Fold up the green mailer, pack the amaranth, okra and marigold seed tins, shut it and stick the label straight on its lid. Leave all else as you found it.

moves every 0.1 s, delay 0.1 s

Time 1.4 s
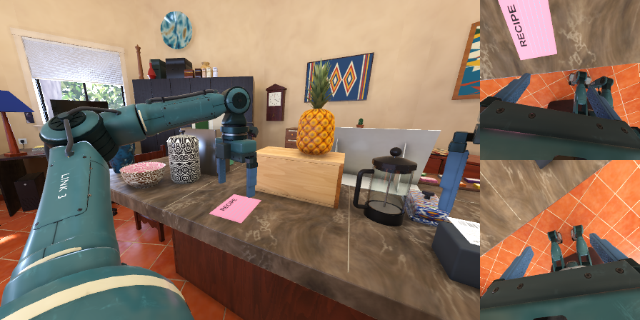C514 R575527290500600500565500424110e576487216 L498547362500600500564500423110e433509330 E550514

hold
R500498500 L500499500
R500495500e500495500 L500495500e500495500
R500491500e500489500 L500490500e500490500
R500486500e500485500 L500486500e500485500
R500482500e500482500 L500482500e500482500
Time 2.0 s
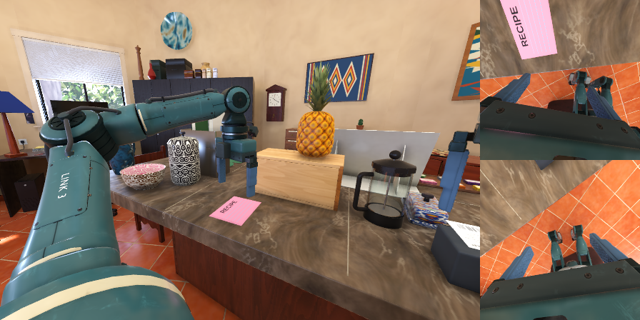C514 R575527290500600500565500424110e576487216 L498547362500600500564500423110e433510330 E550514

R500478500e500480500 L500478500e500479500
R500474500e499479501 L500474500e501477499
R500475500e499480501 L500475500e501477499
R500479500e500480500 L500479500e500479500
R500481500e500480500 L500481500e500480500
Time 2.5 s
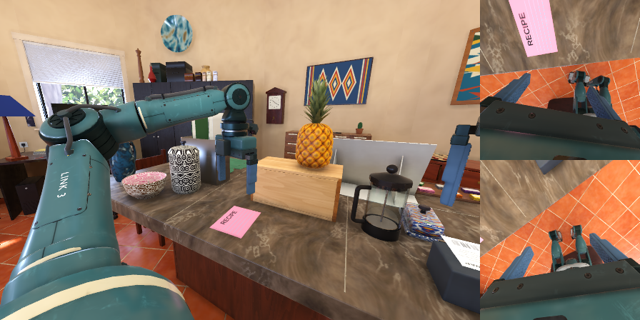C514 R575525290500600500565500424110e576486217 L498545362500600500564500423110e433508330 E550514

R500480500e500480500 L500480500e500480500
R500481500e500480500 L500481500e500481500
R500481500e500480500 L500481500e500481500
R500481500e500480500 L500481500e500481500
R500480500e500480500 L500480500e500480500
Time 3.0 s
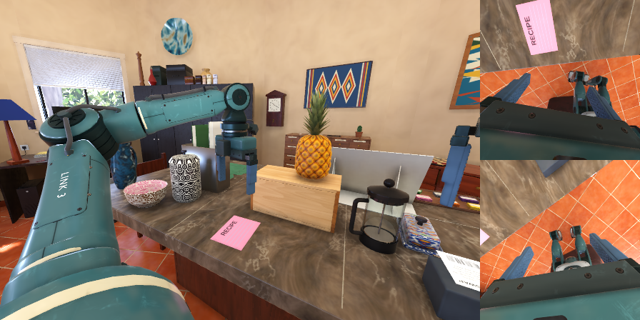C514 R575525290500600500565500424110e575486217 L498545362500600500564500423110e433508330 E550514

R500480500e500480500 L500481500e500480500
R500480500e500480500 L500480500e500480500
R500481500e500480500 L500480500e500480500
R500481500e500480500 L500480500e500480500
R500480500e500480500 L500480500e500480500
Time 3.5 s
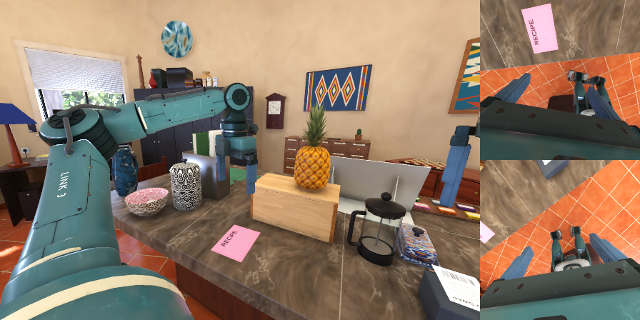C514 R575525290500600500565500424110e575486217 L498545362500600500564500423110e433508330 E550514

R500480500e500480500 L500480500e500480500
R500480500e501480500 L500481500e500481500
R500480500e501480500 L500481500e500480500
R500481500e500480500 L500481500e500480500
R500481500e500480500 L500480500e500481500
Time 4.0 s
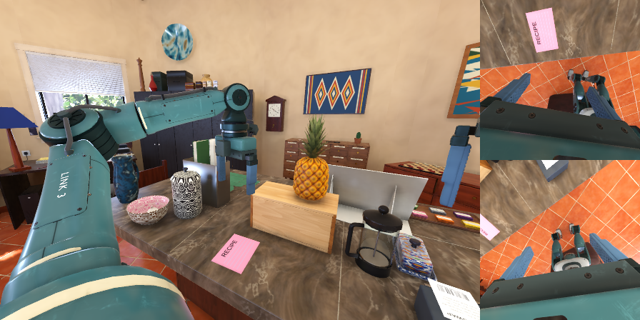C514 R575525290500600500565500424110e576488217 L498545362500600500564500423110e433510330 E550514

R500480500e500480500 L500480500e500481500
R500481500e500480500 L500482500e500481500
R500485500e501481499 L500485500e499482501
R500489500e502483499 L500489500e499486501
R500494500e501490499 L500494500e499492501
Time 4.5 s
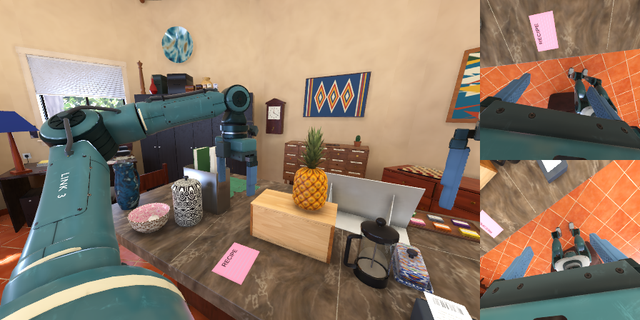C514 R575527290500600500565500424110e576487216 L498547362500600500564500423110e433509330 E550514

hold
R500499500
hold
L500498500
hold
E495503
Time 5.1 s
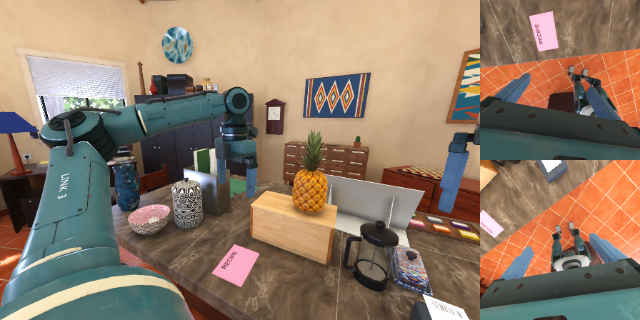C514 R575527290500600500565500424110e576486216 L498547362500600500564500423110e433509330 E550514

E475515
E444533
L500500500 E410552
E384567
E372574
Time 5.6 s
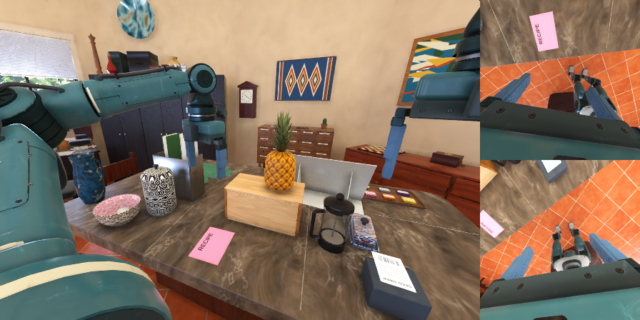C521 R561525303500600500579500438110e577484231 L472544359500600500578500437110e414507314 E539521

E376573
E395562
E427543
hold
hold
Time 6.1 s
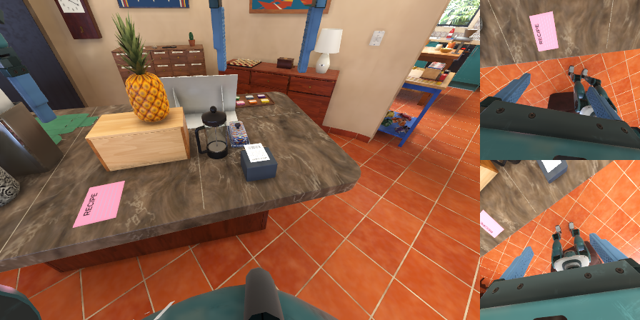C541 R507517326500600500600500495110e561476276 L402537320500600500600500494110e380499250 E503541

hold
hold
hold
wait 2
B501499498
B505495490
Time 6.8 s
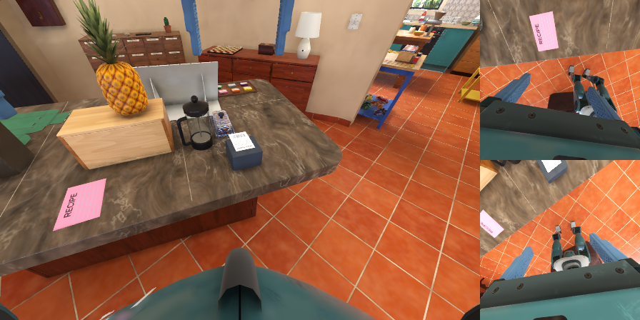C543 R501516327500600500600500500110e558476280 L397536314500600500600500499110e379498244 E500543

B511489480
B517484469
B523479459
B527474451
B530470445
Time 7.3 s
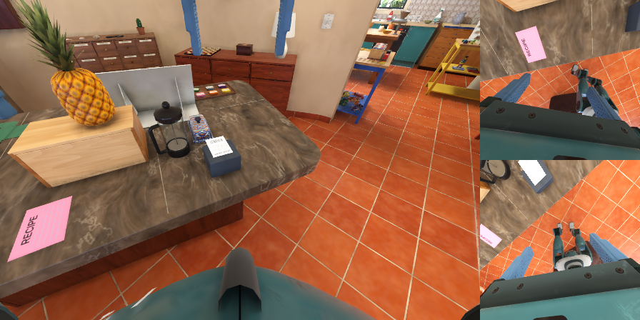C543 R501516327500600500600500500110e559475280 L397536315500600500600500499110e379498244 E500543

B532467439
B535465434
B536463430
B537462430
B537462431
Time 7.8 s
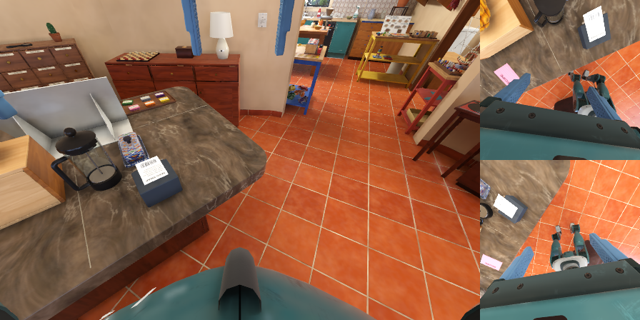C543 R501516327500600500600500500110e555475279 L397536314500600499600500499110e377498238 E500543

B535464432
B533466436
B531469442
B528473448
B523477456
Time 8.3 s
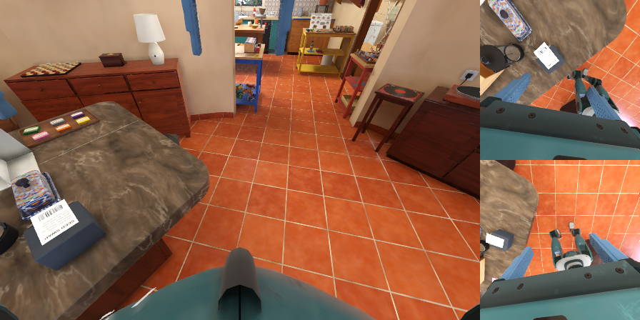C543 R501516327500600500600500500110e555475279 L397536314500600499600500499110e377498240 E500543

B518482465
B513487475
B508493486
B504497495
B504498501
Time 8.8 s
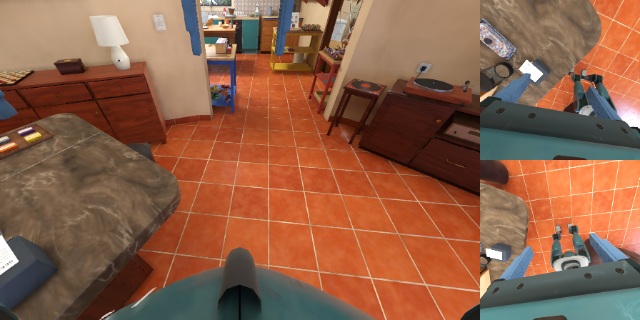C543 R501516327500600500600500500110e558475280 L397536314500600499600500499110e379498244 E500543

B509496504
B516493505
B523490507
B528487509
B533484511
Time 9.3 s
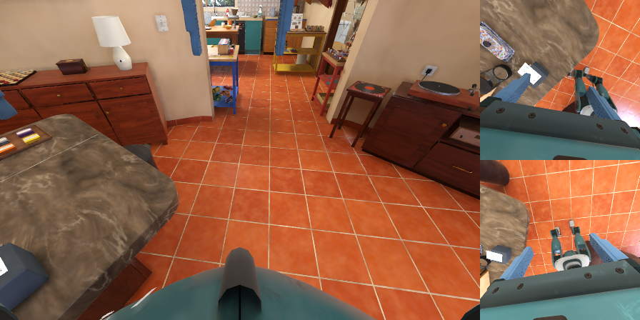C543 R501516327500600500600500500110e558475280 L397536314500600500600500499110e379498244 E500543

B538482512
B543481514
B548479515
B552477516
B554475518
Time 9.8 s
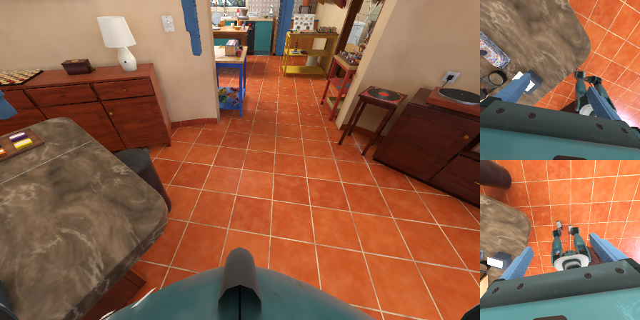C543 R501516327500600500600500500110e558475280 L397536314500600500600500499110e379498244 E500543

B557474519
B560473520
B562472520
B564472520
B565472521
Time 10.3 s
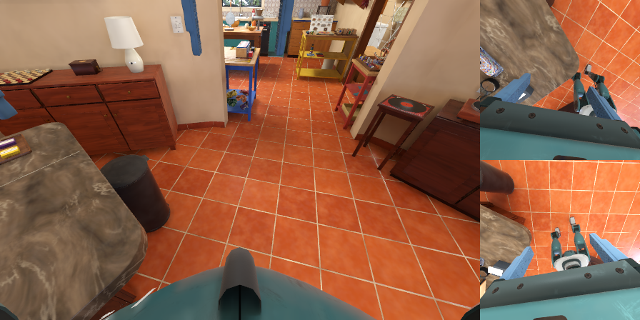C543 R501516327500600500600500500110e557475276 L397536314500600500600500499110e377498241 E500543

B565471521
B564471521
B563472521
B562473520
B560473519
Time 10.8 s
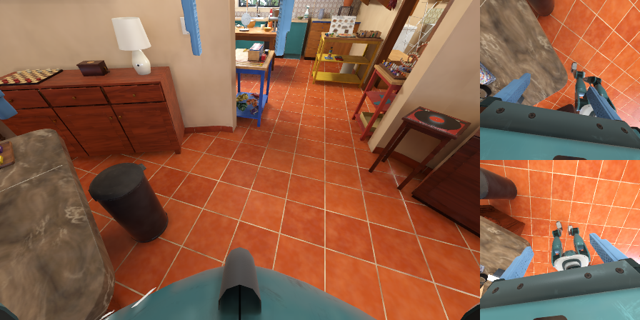C543 R501516327500600500600500500110e558476280 L397536314500600500600500499110e379498244 E500543

B557474518
B554476518
B551477517
B547479515
B542481513
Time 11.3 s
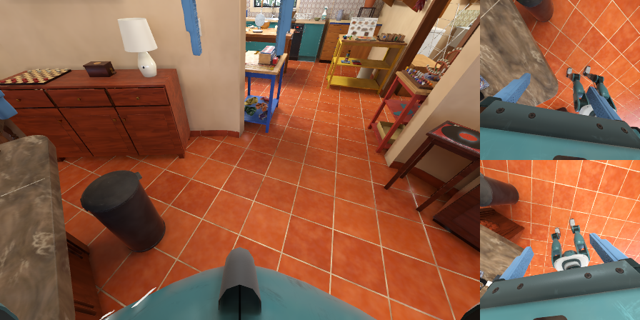C543 R501516327500600500600500500110e557476277 L397536314500600500600500499110e378498242 E500543

B537483512
B532485511
B527488509
B521490507
B516493505
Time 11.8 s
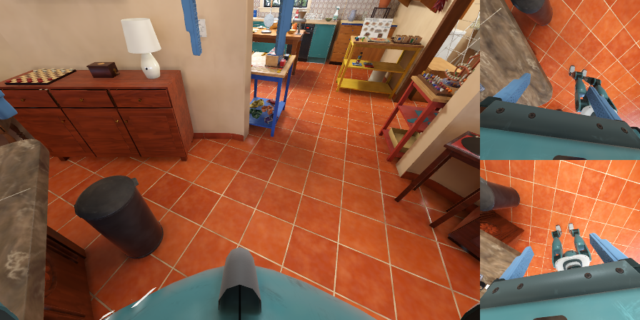C543 R501516327500600500600500500110e558475280 L397536314500600499600500499110e379498243 E500543

B509496503
B504498501
B504499502
B508500506
B515500510
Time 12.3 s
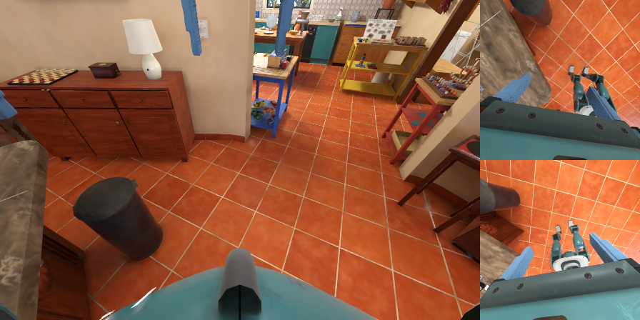C543 R501516327500600500600500500110e558476280 L397536315500600500600500499110e379498244 E500543

B522499514
B528499518
B534499521
B540499525
B544499528
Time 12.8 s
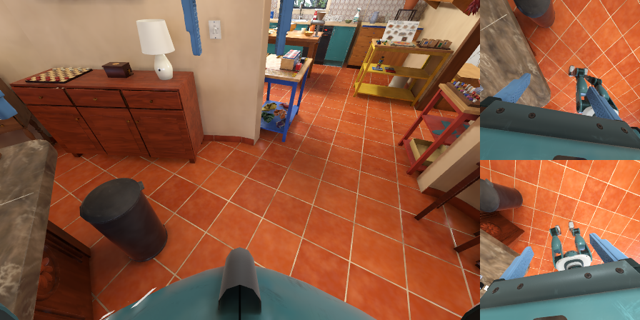C543 R501516327500600500600500500110e558476280 L397536315500600500600500499110e379498244 E500543

B549499531
B553499534
B557499537
B560499538
B564499540
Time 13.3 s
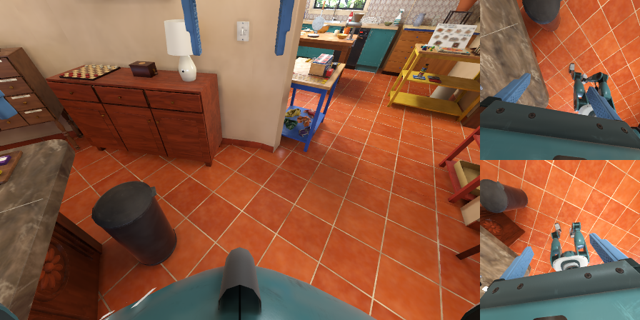C543 R501516327500600500600500500110e558476280 L397536314500600500600500499110e379498244 E500543

B566499542
B568500544
B570500545
B571500545
B571499545
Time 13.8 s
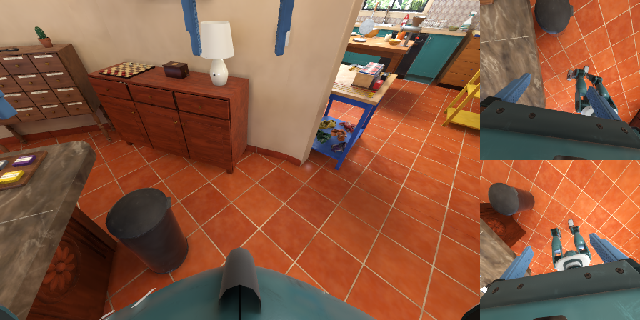C543 R501516327500600500600500500110e558476280 L397536314500600500600500499110e379498244 E500543

B571499546
B570500545
B568500544
B567500543
B565499541
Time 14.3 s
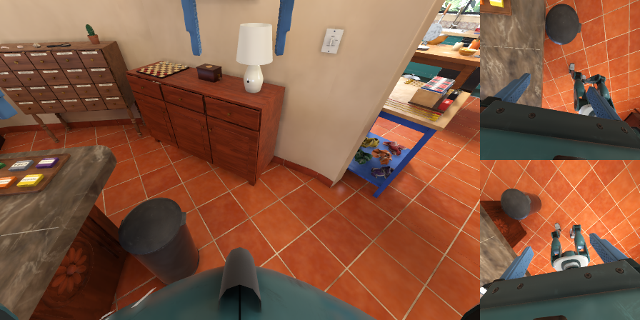C543 R501516327500600500600500500110e559476275 L397536314500600500600500499110e379498242 E500543

B561499539
B558499537
B554499535
B550499532
B545499529
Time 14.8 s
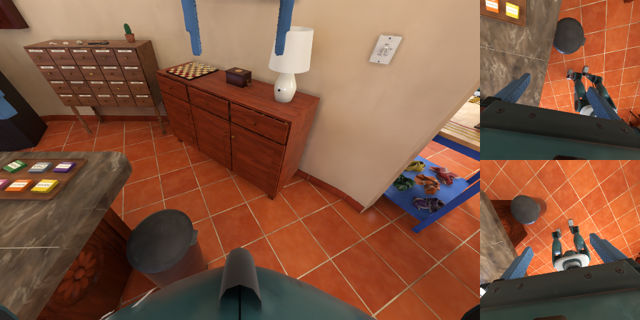C543 R501516327500600500600500500110e558475280 L397536314500600500600500499110e379498244 E500543

B540499525
B534499522
B528499518
B523499514
B517500511
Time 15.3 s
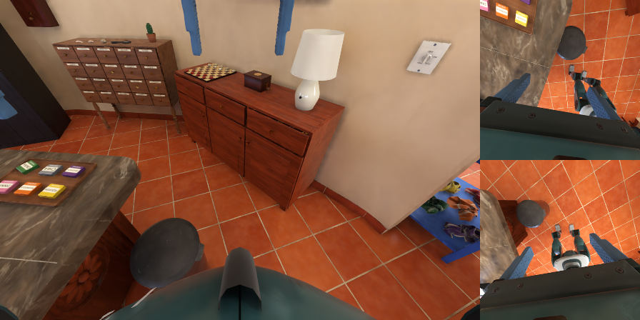C543 R501516327500600500600500500110e558475280 L397536314500600500600500499110e379498244 E500543

B511500507
hold
B501500501
hold
B502500501
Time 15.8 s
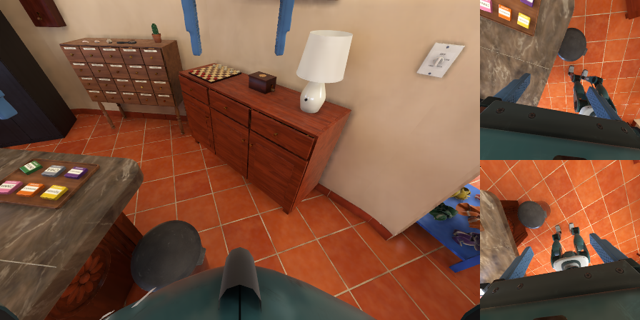C543 R501516327500600500600500500110e558476280 L397536314500600500600500499110e379498244 E500543

B504499502
B505499503
B506500504
B506500504
B507500504
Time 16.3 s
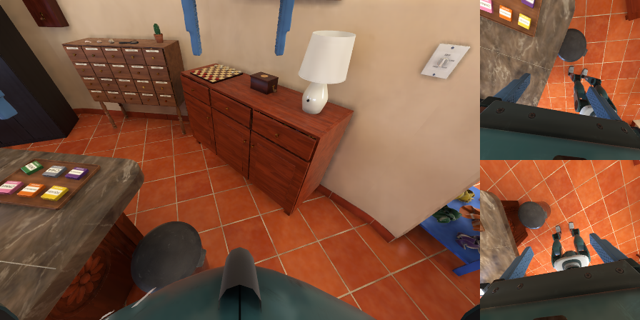C543 R501516327500600500600500500110e558476279 L397536314500600500600500499110e379498244 E500543

B508500505
B509500506
B509499506
B509499506
B509500506
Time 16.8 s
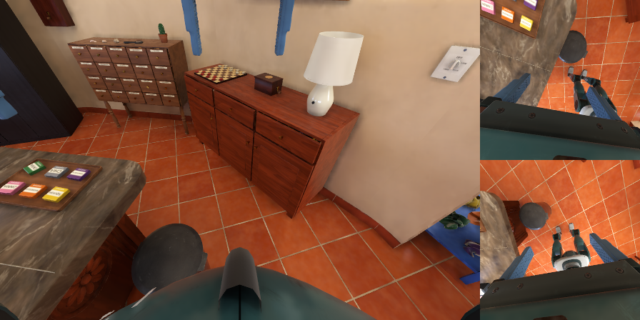C543 R501516327500600500600500500110e558475279 L397536314500600500600500499110e379498244 E500543

B510500506
B510499506
B511499507
B511500507
B510500507
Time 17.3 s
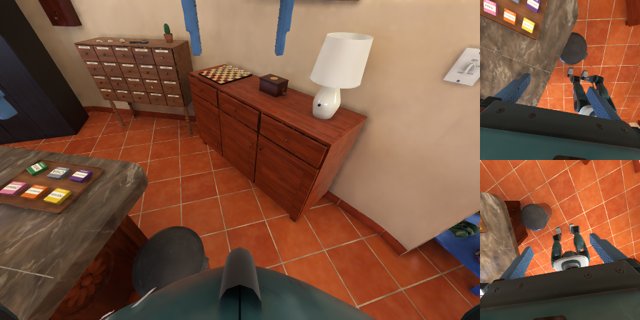C543 R501516327500600500600500500110e558476279 L397536314500600500600500499110e379498244 E500543

B510500506
B510499506
B509499506
B509500506
B508500505
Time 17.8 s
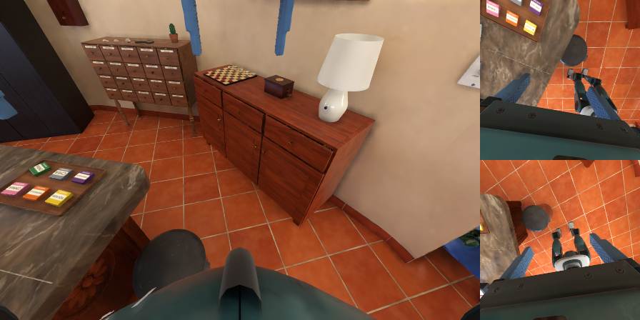C543 R501516327500600500600500500110e558476280 L397536314500600500600500499110e379498244 E500543

B508500505
B507500505
B506500504
B505499503
B505499503
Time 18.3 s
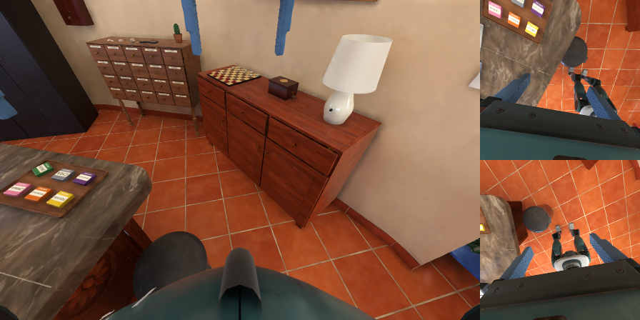C543 R501516327500600500600500500110e558476280 L397536314500600500600500499110e379498244 E500543

B504500502
B502500502
B501500501
hold
hold
